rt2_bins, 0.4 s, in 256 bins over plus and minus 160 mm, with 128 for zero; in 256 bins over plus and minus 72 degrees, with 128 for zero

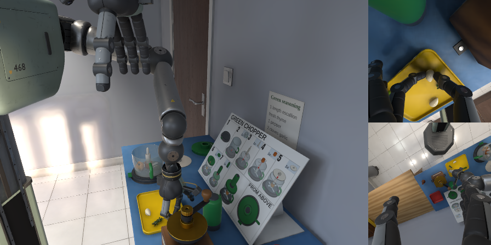R 442 -202 1379, 0 0 -100, 0 100 0, 126, tips 0 -75 145, 23 74 147, 0 74 147, -23 74 147. L 483 22 884, 0 -1 -100, -39 -92 1, 14, tips 0 17 145, 23 -95 135, 0 -15 146, -23 -94 136. Base. Camera 584 -583 1436, -9 93 -35, 100 10 -1

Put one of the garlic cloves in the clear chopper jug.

0 128 128 128 128 128 128 0 128 128 128 128 128 128 128 128 128 128 128 128 121 145 156 129 128 130 255 128 128 128 128 128 128 128 128 128 128 128 128 128 128 128
